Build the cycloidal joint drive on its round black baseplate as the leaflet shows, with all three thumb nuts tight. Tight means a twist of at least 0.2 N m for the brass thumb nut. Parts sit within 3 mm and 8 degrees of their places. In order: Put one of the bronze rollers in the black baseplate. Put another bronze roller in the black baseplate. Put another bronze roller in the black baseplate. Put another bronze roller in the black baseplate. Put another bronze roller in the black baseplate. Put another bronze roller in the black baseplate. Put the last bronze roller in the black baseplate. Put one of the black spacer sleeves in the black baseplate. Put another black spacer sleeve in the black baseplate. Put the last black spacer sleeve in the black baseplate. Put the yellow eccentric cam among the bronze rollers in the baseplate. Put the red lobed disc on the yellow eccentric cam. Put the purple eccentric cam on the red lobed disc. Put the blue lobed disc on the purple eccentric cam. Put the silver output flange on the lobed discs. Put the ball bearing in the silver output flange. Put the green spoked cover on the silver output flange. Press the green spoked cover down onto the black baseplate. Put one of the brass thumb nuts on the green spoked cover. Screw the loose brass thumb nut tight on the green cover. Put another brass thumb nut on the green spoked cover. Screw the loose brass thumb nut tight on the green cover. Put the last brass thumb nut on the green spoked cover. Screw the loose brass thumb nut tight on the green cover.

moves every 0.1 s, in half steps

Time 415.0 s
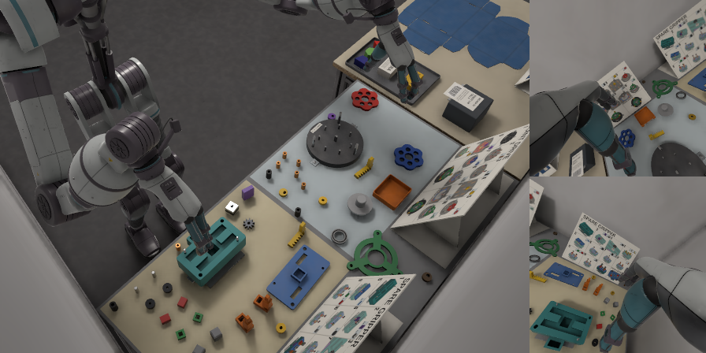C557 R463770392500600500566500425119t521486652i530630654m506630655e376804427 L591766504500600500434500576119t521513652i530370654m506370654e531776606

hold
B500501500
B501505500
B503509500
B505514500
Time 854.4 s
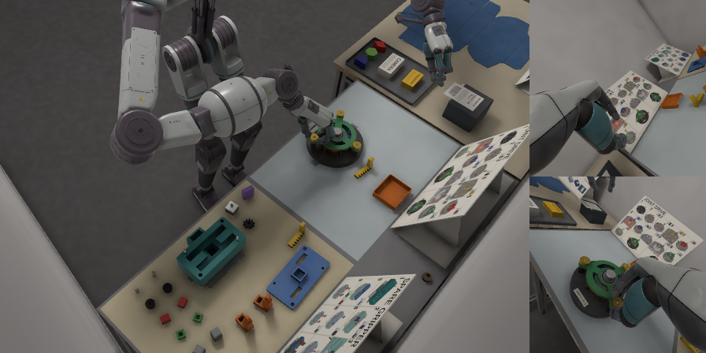C557 R548833508502600501595498469016t521539653i534573654m509577654e428763448 L645802543517583447489555583019t522469653i523415655m509446592e609731696

R501502496497536500500
R500502494497526500500
R500502494497518503500
R501500493497512503500
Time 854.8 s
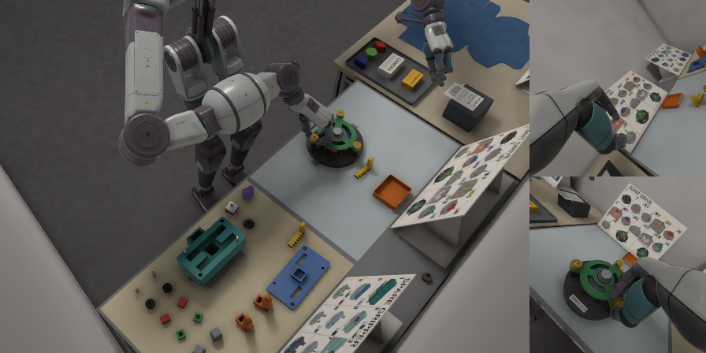C557 R548833508502600500589498454016t520539653i534572654m509577654e431768450 L645802543517583447489555583019t522469653i523415655m509446592e609731696

R501500493499506502500
Rt507518495
hold
R498502493499504502500t508523492i498492497m499487494
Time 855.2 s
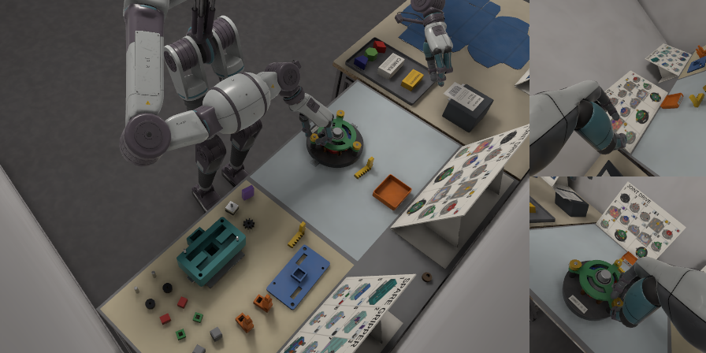C557 R548833508502600500588498453016t520538653i534572654m509577654e432769450 L645802543517583447489555583019t522469653i523415655m509446592e609731696

R498502493499516502500t509532488i497488495m499483492e513506503
R500502494499532502500t509533487
R500502494499548502500t508533487i497487495m499482491
R498502493499556502500e550542524
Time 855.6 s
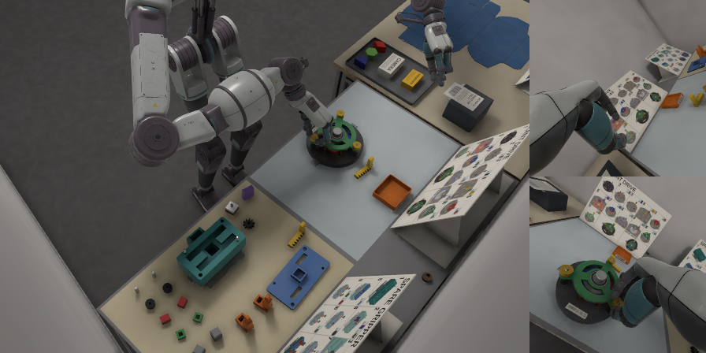C557 R549833508502600499574498433015t520539652i534571653m509577654e436773452 L645802544517583447489555583019t522469653i523415655m509446592e609731696

R498502493499554502500
R497502495497544503500
R495502493497532503500
R492500494497522503500i497491497m498480491
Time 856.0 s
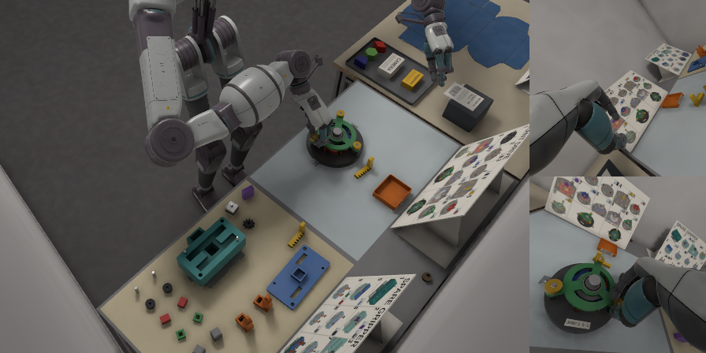C557 R549833509502600499554498416013t523540652i534569653m510578654e444780457 L645802544517583447489555583019t522469653i523415655m509446592e609731696

hold
R492502494500506503500
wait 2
Rt504522493i499494498m498486494
Rt501505499i500499500m500496499
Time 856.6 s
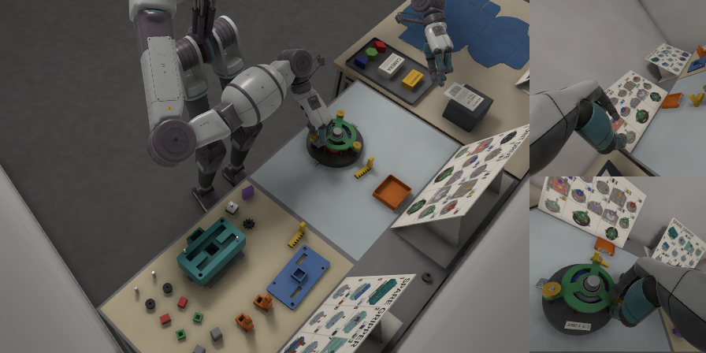C557 R549833509502600499551498414014t523540652i533569653m510579654e446781458 L645802543517583447489555583019t522469653i523415655m509446592e609731696

Rt500499500i500501500m501500500
R492502494m501501500
Ri499500500
Rt500500499i499500500m499501500
Rt500498499i499503499m500504499
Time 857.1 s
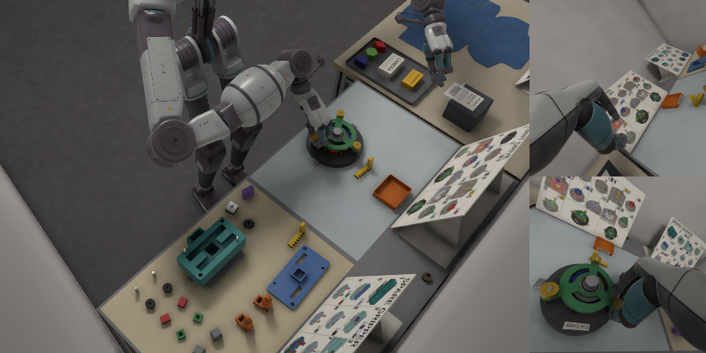C557 R549833508502600499550498414020t523536653i534573654m510580655e446781457 L645802543517583447489555583019t522469653i523415655m509446592e609731696

Rt499494500i500511500m500507500
Rt499494500i500513499m500505500
R496502499499500502500i500510500m499502500
Rt499499500i500503500m499499500
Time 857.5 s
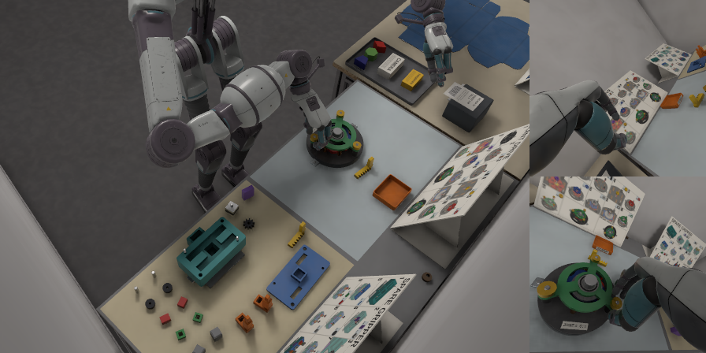C557 R548833507501600499550498413034t522531653i534584654m510586654e445781457 L645802543517583447489555583019t522469653i523415655m509446592e609731696

Rt499501501i500500501
Ri500499501
hold
Ri500499500
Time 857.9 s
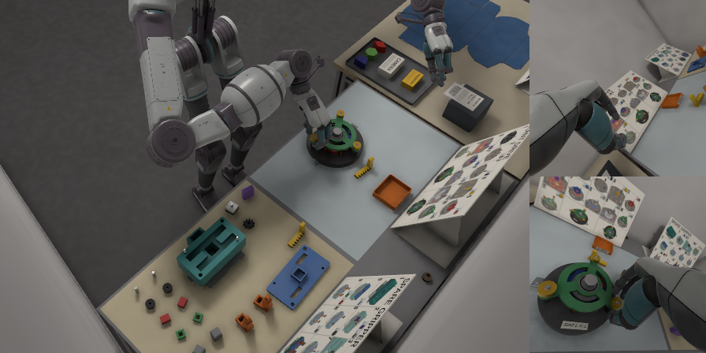C557 R548833508501600498550498413034t521531653i534585655m509585654e446781458 L645802543517583447489555583019t522469653i523415655m509446592e609731696

R502496501500496500500i500499500
R503484500500484500500e493474486
R510470498500466500500e481454473
R524462494502440501500e466434463
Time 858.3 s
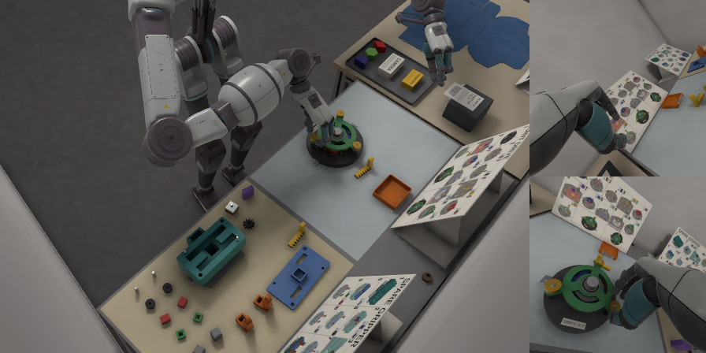C557 R550829508501600498564498423033t521531654i534584655m509585654e444776455 L645802543517583447489555583019t522469653i523415655m509446592e609731696

R537466490502418501500e457424461
R551472486501408498500e458420462
R557482485504408498500e473424470
R558492486504410498500e491430477
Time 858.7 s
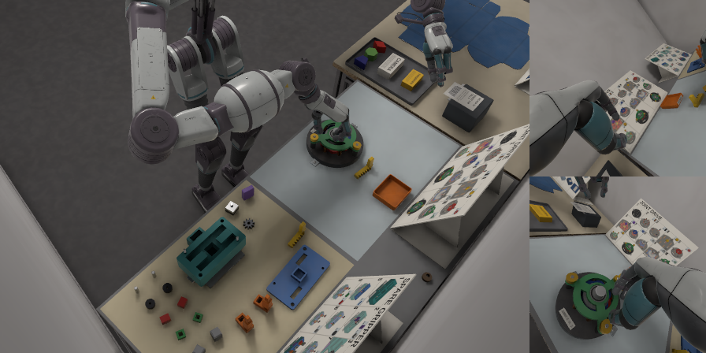C557 R560825505500600498597500478033t521531654i534584655m509585654e438761448 L645802543517583447489555583019t522469653i523415655m509446592e609731696

R557494485504414498500
R550496487504426498500
R544496488504436498500e536438491
R540498489504440498500e548432493
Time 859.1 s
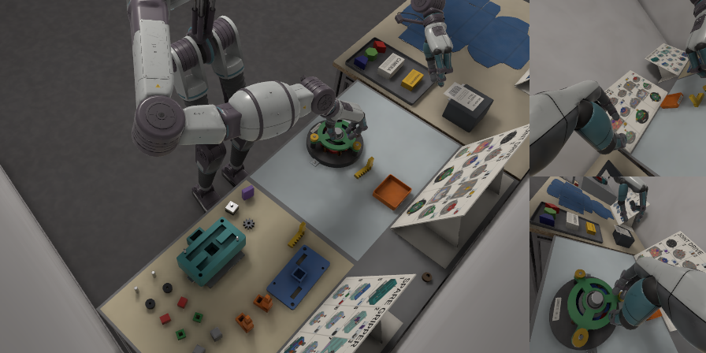C557 R570825503501600499596500529033t521531654i534584655m509585654e443747445 L645802543517583447489555583019t522469653i523415655m509446592e609731696

R540498489504444498500e552446500
R537502490503446500500e551480504
R539504491501446498500e551514511
R536508491503444500500e550546518
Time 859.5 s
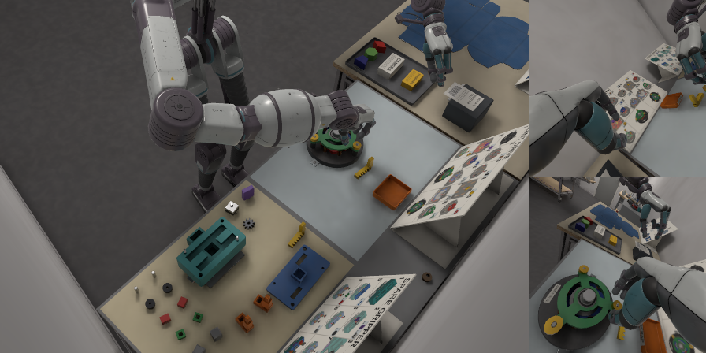C557 R577825501501600500580499560033t521531654i534584655m509585654e454742445 L645802543517583447489555583019t522469653i523415655m509446592e609731696

R533516491502440501500
R525518495502450501500
R513512500500472500500
hold
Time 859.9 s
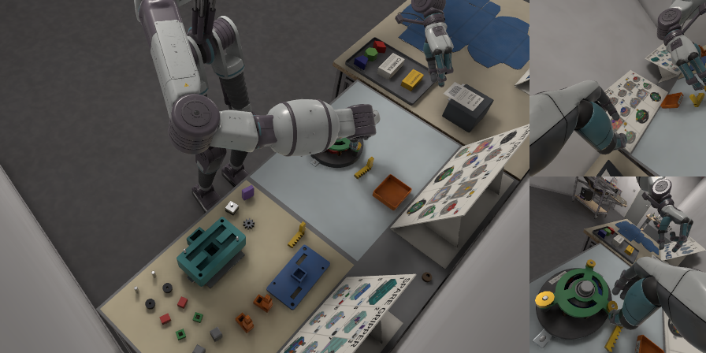C557 R582828500501600502555498584033t521531654i534584655m509585654e463751450 L645802543517583447489555583019t522469653i523415655m509446592e609731696

hold
hold
hold
hold
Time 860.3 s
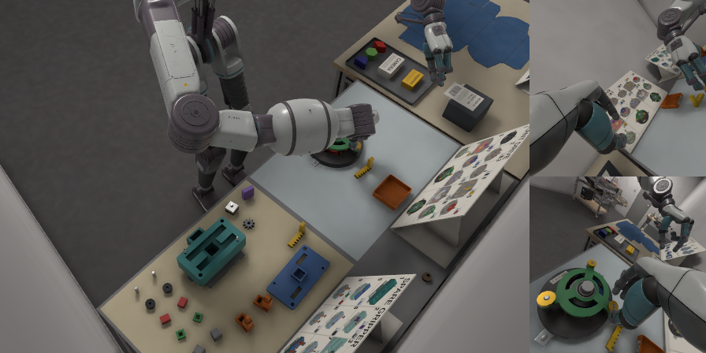C557 R581828500501600502555498583033t521531654i534584655m509585654e463751450 L645802543517583447489555583019t522469653i523415655m509446592e609731696

R501502498
R501502498
hold
hold
hold
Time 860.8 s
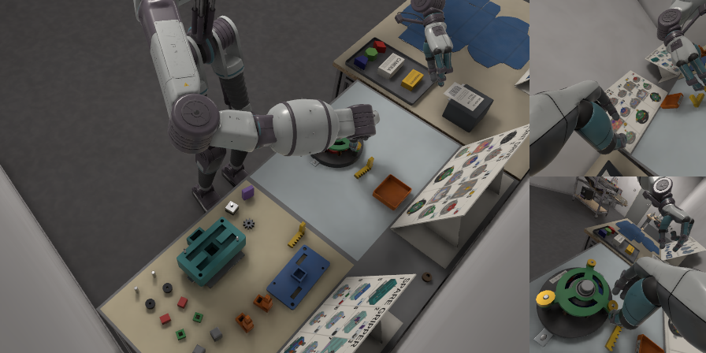C557 R582828500501600502555498583033t521531654i534584655m509585654e463751450 L645802543517583447489555583019t522469653i523415655m509446592e609731696

R500506500
R503514500
R503520500
R500520500
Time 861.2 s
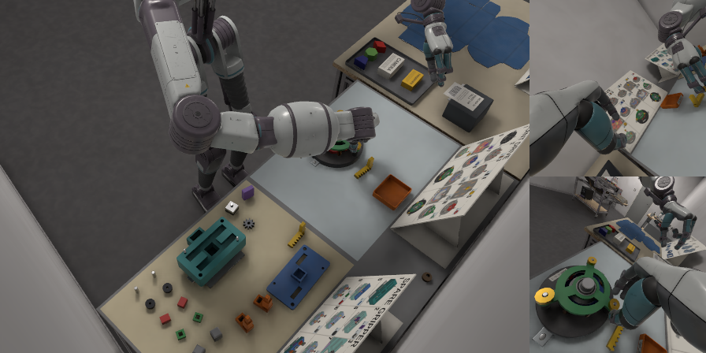C557 R582831500500600502555498583033t521531654i534584655m509585654e464752450 L645802543517583447489555583019t522469653i523415655m509446592e609731696

R500516500
R500512500
hold
hold
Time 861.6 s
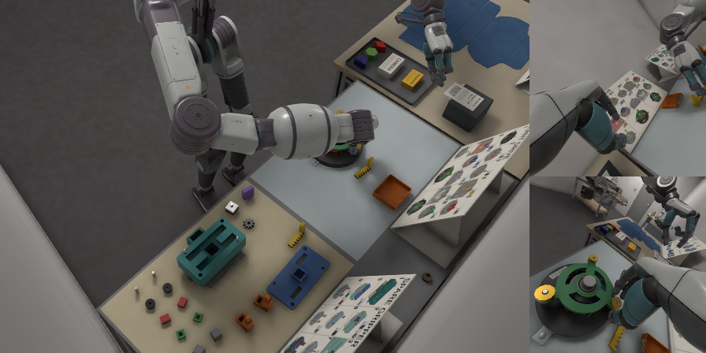C557 R582833500501600502555498583033t521531654i534584655m509585654e464754451 L645802543517583447489555583019t522469653i523415655m509446592e609731696

hold
hold
hold
R499500502
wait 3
Rt500504500i500497500m500497500
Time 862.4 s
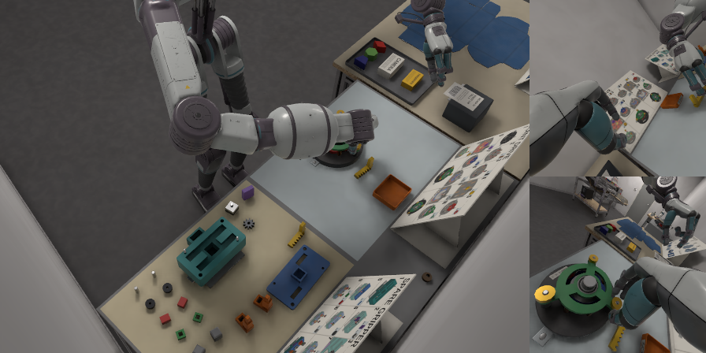C557 R582833500501600502555498583033t521531654i534584655m509585654e464754451 L645802543517583447489555583019t522469653i523415655m509446592e609731696

Rt500506500i500495500m500493500
Rt500506500i500495500m500495500
Rt500505500i500495500m500495500
Rt500500499i500495500m500496500
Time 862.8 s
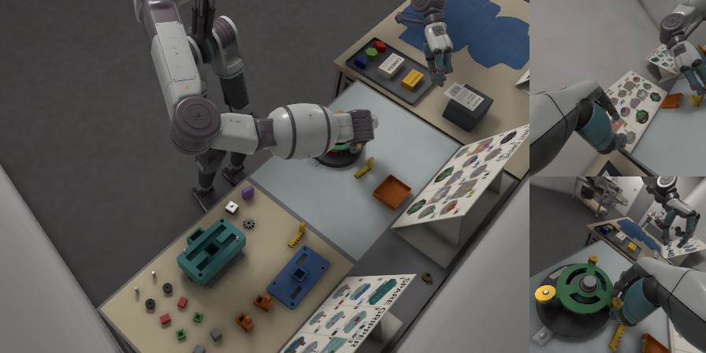C557 R582833500501600502555498583021t521536654i534578655m509578654e464754451 L645802543517583447489555583019t522469653i523415655m509446592e609731696

Rt501505498i500499499m500499499
Rt501512496i499497498m500497498
Rt502519495i499494498m499494497
R502498501500506500500t502519495i499493498
R500498503501516498500e490486494
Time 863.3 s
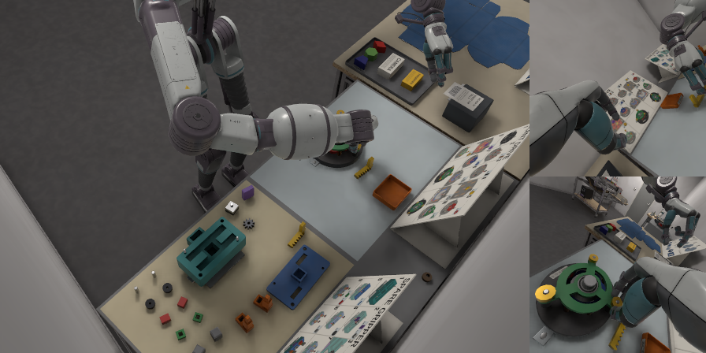C557 R582833500500600502556498583017t521539653i534577654m508576653e463754450 L645802543517583447489555583019t522469653i523415655m509446592e609731696

R500498503501530498500
R502498504500544500500
R502498504500552500500
R503498503498554499500m500494498
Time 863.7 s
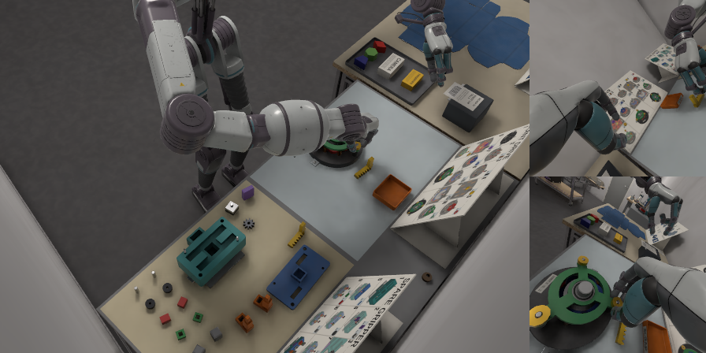C557 R581833500500600501577499564017t518539652i534576654m508576653e459749448 L645802543517583447489555583019t522469653i523415655m509446592e609731696

R503498503498554499500
R503498503501554498500e487486494
R502498504501556498500t508517496
R502498504498556499500
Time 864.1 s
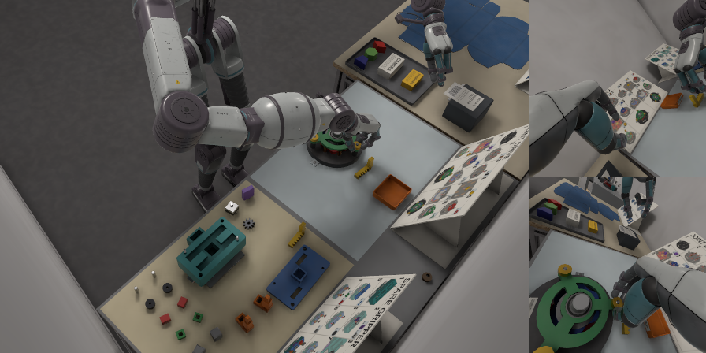C557 R581833500501600501595499530016t515539652i534575653m508576653e456746447 L645802543517583447489555583019t522469653i523415655m509446592e609731696

R503498503498556499500t511517496
R503498503498556499500
R503500503498556499500t513517495i498494498e500548513
R503498503498556499500
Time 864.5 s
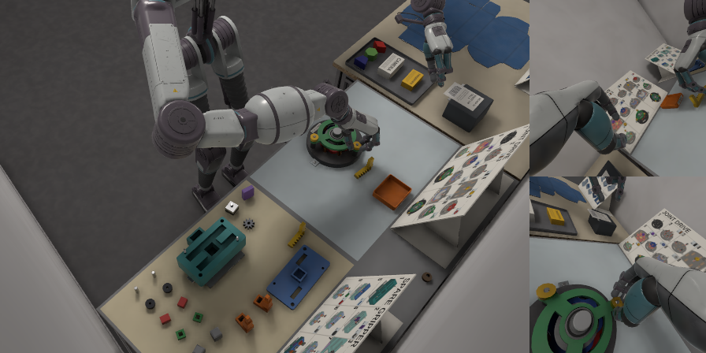C557 R581833500501600500600499496016t515540652i534576654m508576653e454756449 L645802543517583447489555583019t522469653i523415655m509446592e609731696

R503498503498552499500
R503500503498544499500t514516496
R505500504498534499500e519520511
R503500505498524499500
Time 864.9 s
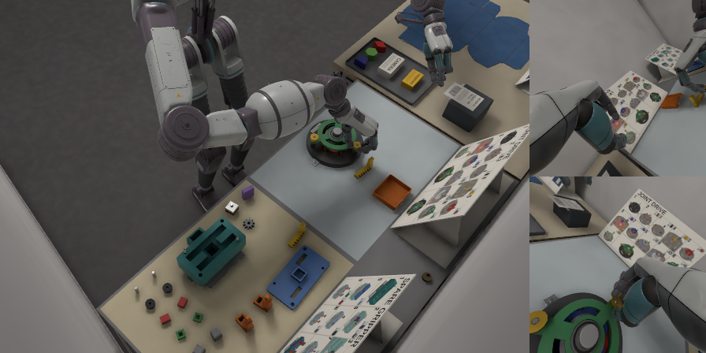C557 R581833500501600500592499462015t516540652i534577654m508574653e457762451 L645802543517583447489555583019t522469653i523415655m509446592e609731696

R503500505498516499500
Rt515516495i498491497
R506500505
hold
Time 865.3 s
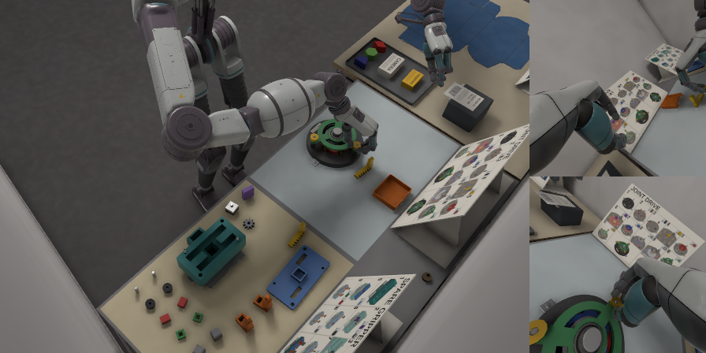C557 R581833500501600499590498456015t516540652i533577654m508574653e458763452 L645802543517583447489555583019t522469653i523415655m509446592e609731696

hold
R503500505500514500500t516526491i498487496m500493497
R502500504500528500500t517532488i497484494m500490495
R503500505500546500500i497483494
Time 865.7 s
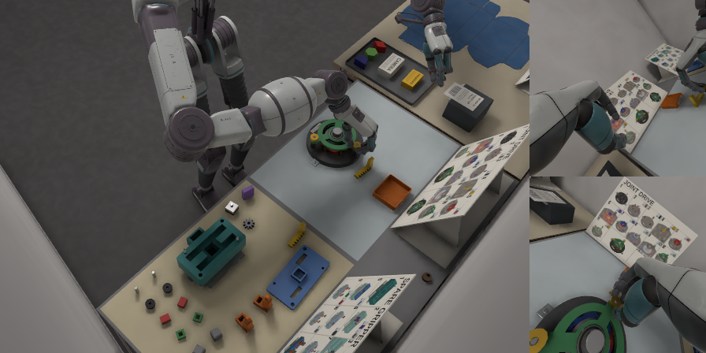C557 R581833500501600499584499445013t516541652i534577654m509572652e459765453 L645802543517583447489555583019t522469653i523415655m509446592e609731696

R505500504500556500500m499492496e545530527
R505500504500554500500t519531487i497482493
R506500505497546500500t521531487
R508500506497534500500t510529489i497485495m500497499
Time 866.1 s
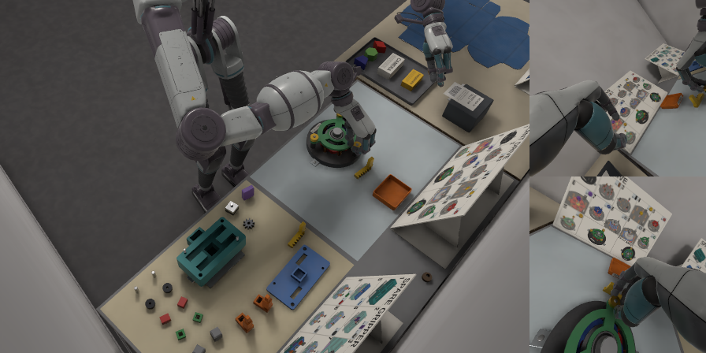C557 R580833500501600499560499420009t515543651i535578654m508567649e466771458 L644802543517583447489555583019t522469653i523415655m509446592e609731696

R509498505497524500500
R509498505500514500500
R507498504500506500500t513526490i497484495
hold
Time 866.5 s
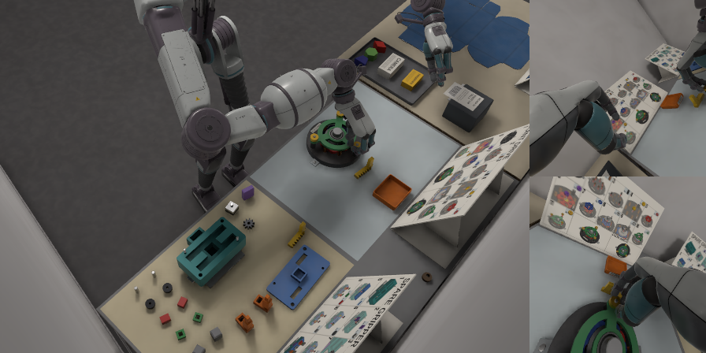C557 R581833500501600499553498415007t511545650i535578654m508568650e469773460 L645802543517583447489555583019t522469653i523415655m509446592e609731696

hold
Rt511519494i497487496
Rt504507499i499496499m500499500
Rt500499500i500501500m500501500
hold
Rt501500499i500501500m500502500
Rt501500500i500501500
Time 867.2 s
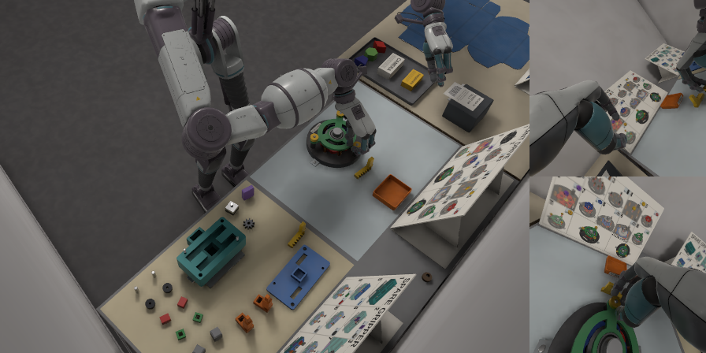C557 R581833500500600498553498415011t510542650i535579655m507568650e469773460 L645802543517583447489555583019t522469653i523415655m509446592e609731696

Rt501498500i500503500m500504501
Rt504491501i499508500m501512503
Rt509488502m502517504
Rt510490502i499503500m502517504
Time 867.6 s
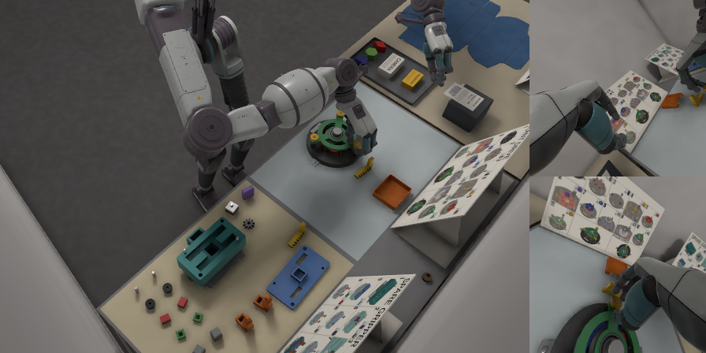C557 R582833501501600499553498415028t515535652i534586655m508580652e470773460 L645802543517583447489555583019t522469653i523415655m509446592e609731696

Rt506496501m501508502
Rt503499501i500498500m500500501
Rt502500501m500497500
Rm500497500
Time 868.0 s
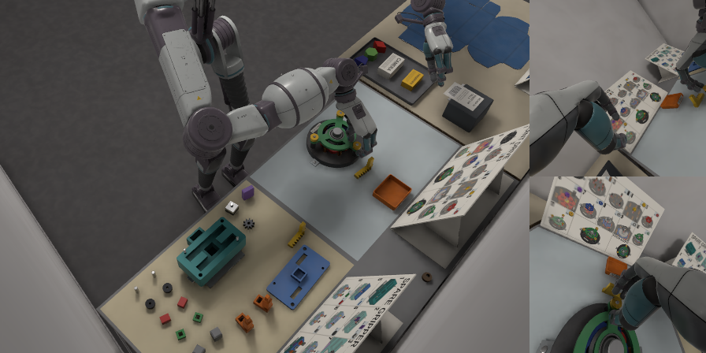C557 R582833500501600499553498415035t521531653i534585655m509586655e470773460 L645802543517583447489555583019t522469653i523415655m509446592e609731696

hold
Rt501501500
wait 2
R500500500
R501498498500496500500
R501498498500472500500e480478480
R500498500500446500500
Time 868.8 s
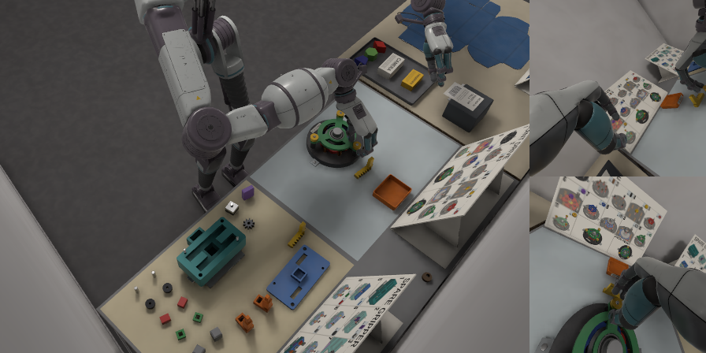C557 R582833501500600499559499420033t522531653i534585655m509585655e468772459 L645802543517583447489555583019t522469653i523415655m509446592e609731696

R498498499500428500500e444456461
R498498499501422498500t499500500
R500496497503434497500e450458469
R498500499503452497500
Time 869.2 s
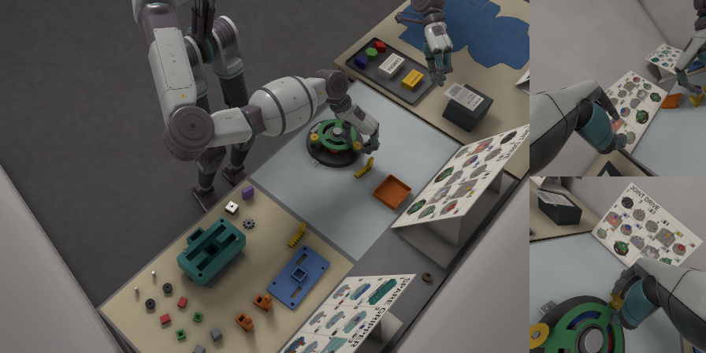C557 R582833501501600498591499458033t521532653i534585655m509585655e459763452 L644802543517583447489555583019t522469653i523415655m509446592e609731696

R501502498501474498500
R501508498503490500500
R500506500
hold
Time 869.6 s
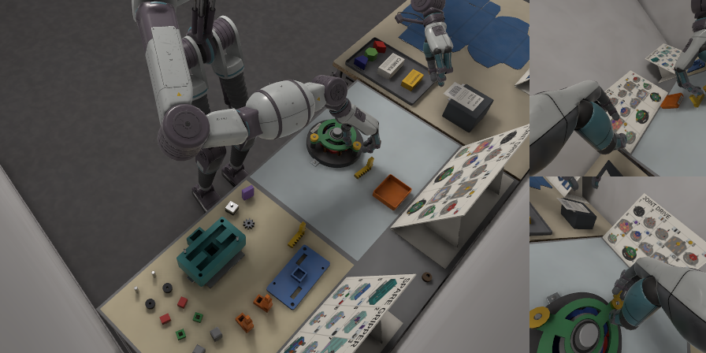C557 R582833501501600499595499469033t521531653i534585655m509585655e456761451 L645802543517583447489555583019t522469653i523415655m509446592e609731696

Rt501500500
Rt501499500
Rt501501500i500498500m500498500
Rt500504500i500495500m500495500
Rm500495500
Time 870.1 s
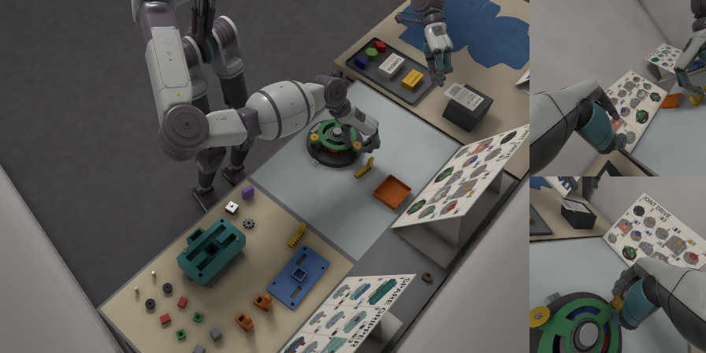C557 R582833501501600500595499469030t521532653i534583655m509582655e456761451 L645802543517583447489555583019t522469653i523415655m509446592e609731696

Rt500505500i500495500m500495500
Rt501505500i500495500m500495500
Rt501505500i500495500m500495500
Rt500506500i500495500m500500499
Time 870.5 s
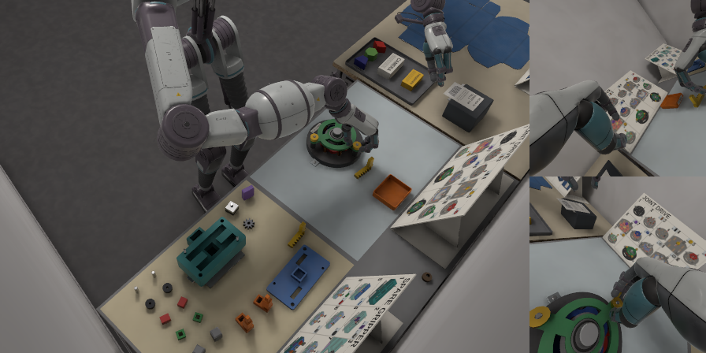C557 R582833501501600500595499469021t521536654i534577655m509577655e456761451 L645802543517583447489555583019t522469653i523415655m509446592e609731696

Rt500506500i499500500
Rt501508498i499497499m499495498
Rt502520493i498490496m499488496
Rt504531488i497483494m499482494
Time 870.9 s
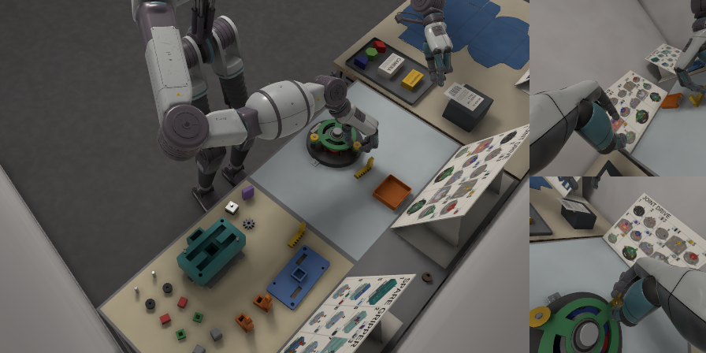C557 R582833501501600500595499469017t521538653i534575654m509576654e456761451 L645802543517583447489555583019t522469653i523415655m509446592e609731696

Rt504534487i497482494m499483493
R501504498498502499500
R500504497498512499500
R500504497500524500500t504534487
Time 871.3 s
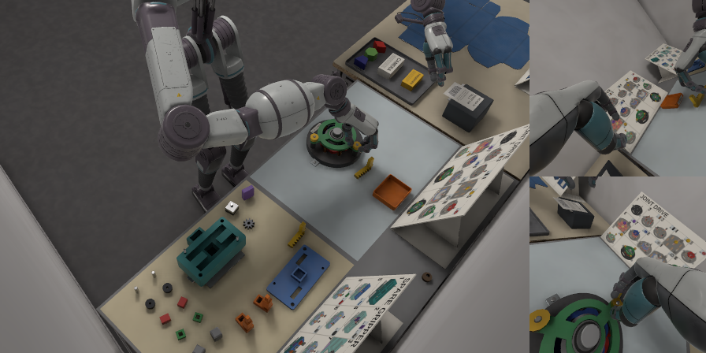C557 R582833501502600500593498464015t521539653i534574655m509575654e456762451 L645802543517583447489555583019t522469653i523415655m509446592e609731696

R500504497500540500500e521524515
R500504497500552500500
R500504497499558502500
R498504499499558502500e544532529
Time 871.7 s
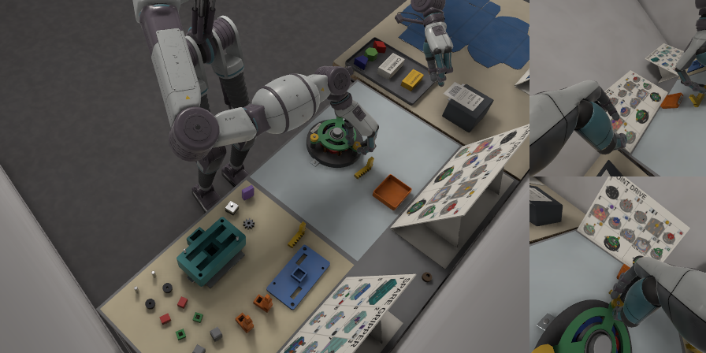C557 R582833501502600500579499438015t516539653i534573654m509576655e462768455 L645802543517583447489555583019t522469653i523415655m509446592e609731696

R498504496497550500500t511533487i497486494m499482492
R498504496497540500500
R497504497497530503500
R498502496499522502500t516532488
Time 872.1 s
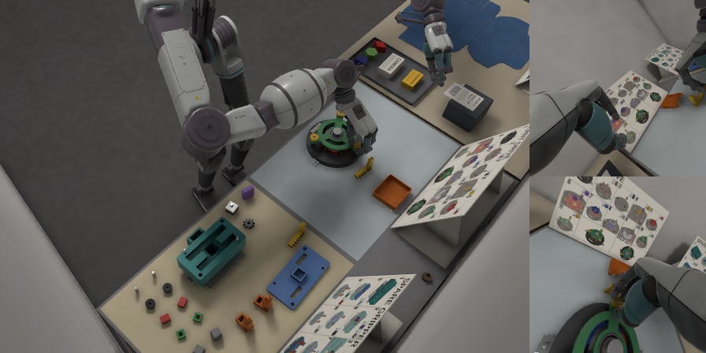C557 R582833501501600499557498418013t512541652i534572654m509577655e468773460 L645802543517583447489555583019t522469653i523415655m509446592e609731696

R498502496499514502500
Rt518532488m499481491
hold
Rt520532487
Rt516525492i497490496m498485494
Rt505509498i499496499m499495498
Rt500499500i500501500m500501500
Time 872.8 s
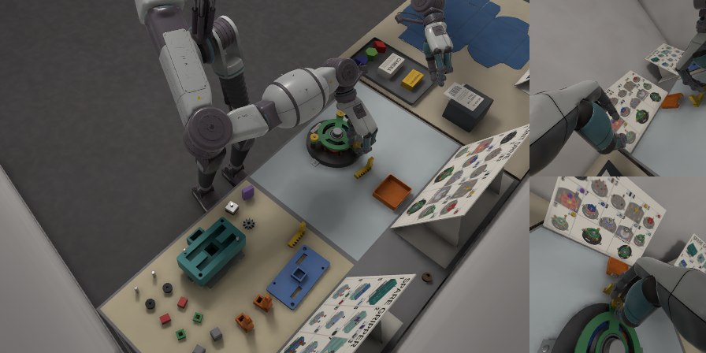C557 R582833501501600498554498416013t512540652i535572654m509577655e470773460 L645802543517583447489555583019t522469653i523415655m509446592e609731696

hold
Rt501499500i499501500
Ri499500500m500501500
Rt500498500i500502500m500503500
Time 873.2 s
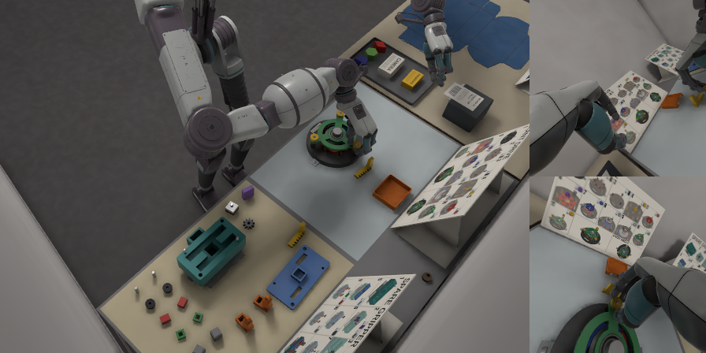C557 R582833500501600498553498415018t512538652i535575654m510578655e470773461 L645802543517583447489555583019t522469653i523415655m509446592e609731696

Rt503494501i500507500m500506500
Rt507491501i500510500m500506500
Rt510491501i499508500
Rt510493501
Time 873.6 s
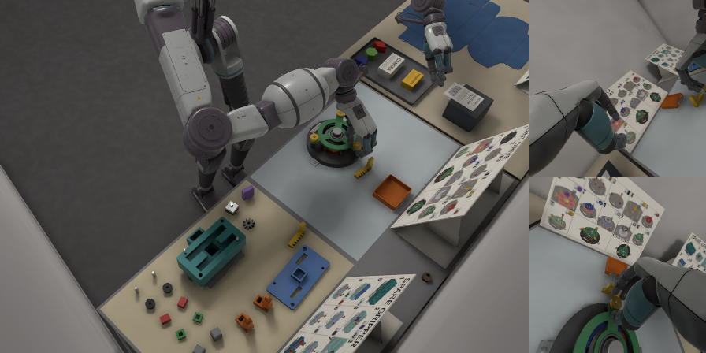C557 R582833500500600498553498415032t517532652i535584654m510584655e470773460 L645802543517583447489555583019t522469653i523415655m509446592e609731696

Rt509495501i499500500
hold
Rt506498501
hold
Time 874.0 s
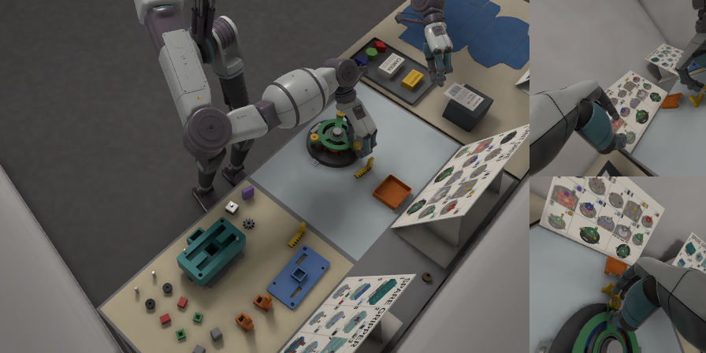C557 R581833500500600498553499415035t522529653i534584654m510585655e470773460 L645802543517583447489555583019t522469653i523415655m509446592e609731696

Rt505499501
R502504504
R502502504t504499501
R502490504500496500500t504500501
R502476507500490500500e498482490
R497464519498478499500t499501500e491470482
